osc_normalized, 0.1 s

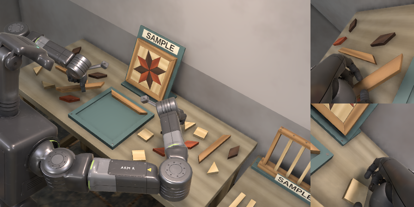R 577 -255 31, -1 4 -100, 99 17 0, 33, tips 15 14 109, 16 80 111, 6 44 74, -10 40 66, -21 39 59. L 478 147 56, 3 -2 -100, -53 -85 0, 10, tips 18 -29 107, 18 -63 108, 6 -45 63, -10 -43 56, -22 -42 51. Base. Camera -311 -770 1074, 62 41 -67, 63 -77 10

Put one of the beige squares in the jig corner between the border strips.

[0.000, -0.002, -0.001, 0.000, 0.000, 0.000, 0.31, 0.000, 0.000, 0.000, 0.000, 0.000, 0.000, 0.000, 0.000, 0.000, 0.000, 0.000, 0.000, 0.000, 0.000, 0.000, 0.003, -0.064, -0.002, 0.002, -0.001, 0.099, 1.00, 0.000, 0.000, 0.000, 0.000, 0.000, 0.000, 0.000, 0.000, 0.000, 0.000, 0.000, 0.000, 0.000, 0.000, 0.000, 0.000, 0.000, 0.000]
